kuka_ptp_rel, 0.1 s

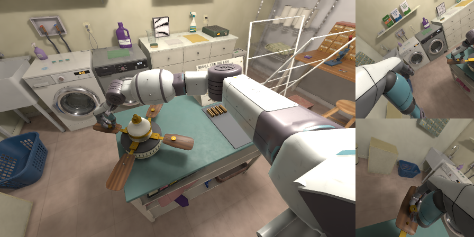R joints 93 24 -94 86 69 -45 17, 760 98 122, 0 -1 -100, 63 77 -1, 13, tips 19 41 152, 35 76 155, 9 72 154. L joints 13 84 45 125 89 -98 31, 455 476 558, 0 0 -100, -100 0 0, 119, tips 21 14 152, 30 -130 154, 6 -130 154. Torso joints 531. Base. Head -25 46. Camera 148 -35 688, 63 -29 -72, -42 -91 0

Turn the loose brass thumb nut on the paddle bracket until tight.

R: PTP_REL {A1 -0.73, A2 -0.35, A3 0.68, A4 1.27, A5 -5.80, A6 -3.78, A7 9.80}
R: GRIP(0.6)
